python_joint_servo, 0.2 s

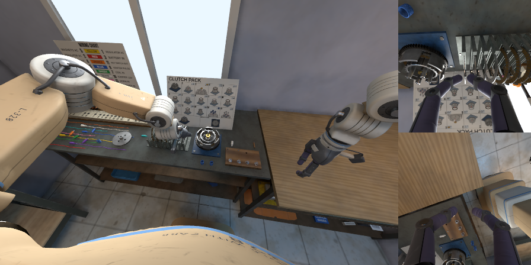R joints 111 46 -117 112 -73 8 -3, 362 -324 992, 0 0 -100, -92 39 0, 27, tips 0 -22 146, 0 22 146. L joints 94 13 -121 97 -54 -35 81, 504 150 929, 58 0 -81, 0 100 0, 8, tips 0 13 146, 0 -12 147. Torso joints 574. Base. Head 8 49. Camera 95 9 1440, 64 9 -76, 14 -99 0
right.servo_j([1.933, 0.811, -2.048, 1.963, -1.276, 0.139, -0.060])
right.gripper.move(0.027)
right.move_thumb(0.000, -0.022, 0.146)
right.move_index(0.000, 0.022, 0.146)
left.servo_j([1.643, 0.233, -2.109, 1.690, -0.949, -0.620, 1.408])
left.gripper.move(0.008)
left.move_thumb(0.000, 0.013, 0.146)
left.move_index(0.000, -0.012, 0.147)
torso.move(0.574)
base.move(0.000, 0.000, 0.000)
head.move(0.138, 0.859)

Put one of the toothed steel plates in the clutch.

right.gripper.move(0.028)
right.move_thumb(0.000, -0.021, 0.145)
left.servo_j([1.616, 0.226, -2.121, 1.633, -0.902, -0.613, 1.356])
head.move(0.135, 0.860)
